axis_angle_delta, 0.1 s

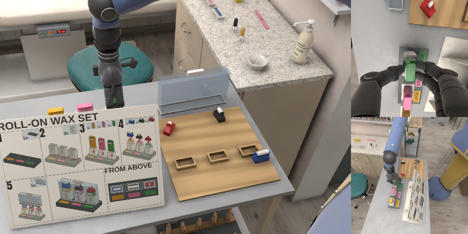R 881 -27 980, -4 3 -100, -88 47 5, 24, tips 0 -23 175, 15 24 178, -15 23 178. Base. Camera 119 511 1831, 48 -53 -70, -71 -71 5

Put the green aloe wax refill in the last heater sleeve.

position: 0.0 0.0 0.2; rotation: 0.36 -0.87 0.32 0.1; gripper: 2.8; thumb: 0.0 -0.1 0.0; index: 0.0 0.1 0.0; middle: 0.0 0.1 0.0
base: 0.0 0.0 0.0
